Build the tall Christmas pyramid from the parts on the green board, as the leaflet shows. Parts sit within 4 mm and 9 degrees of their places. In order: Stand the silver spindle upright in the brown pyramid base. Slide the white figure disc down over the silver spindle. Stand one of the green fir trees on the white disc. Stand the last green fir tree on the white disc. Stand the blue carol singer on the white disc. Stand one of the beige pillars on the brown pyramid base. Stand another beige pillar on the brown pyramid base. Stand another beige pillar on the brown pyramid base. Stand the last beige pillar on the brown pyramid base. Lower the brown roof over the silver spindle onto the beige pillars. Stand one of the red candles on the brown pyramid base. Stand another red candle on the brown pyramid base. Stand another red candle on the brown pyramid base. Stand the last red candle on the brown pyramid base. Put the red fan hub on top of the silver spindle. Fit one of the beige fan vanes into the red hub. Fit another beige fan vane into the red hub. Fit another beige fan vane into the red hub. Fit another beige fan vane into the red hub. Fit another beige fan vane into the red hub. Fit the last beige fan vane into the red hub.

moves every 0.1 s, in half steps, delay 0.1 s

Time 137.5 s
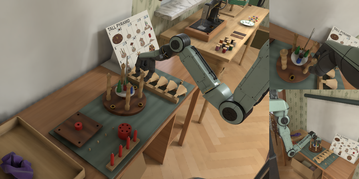C539 R526663482484598491432496574019t520530649i520583650m508552589r487548579e612647412

R504434489497504505500t500498500i500501500
R493438464491506511500t500495500i500504500
R482448439485510513500
R470460423482512516500
R459472416483512517500
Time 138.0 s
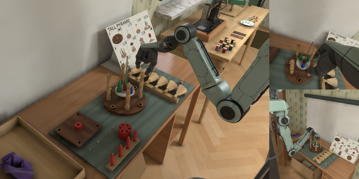C539 R523647472475596485438496578025t519525649i520586650m508552589r487548579e610646413

R446498422488510513500
R435522432491506508500
R426540442494502505500
R421548449
R421550452
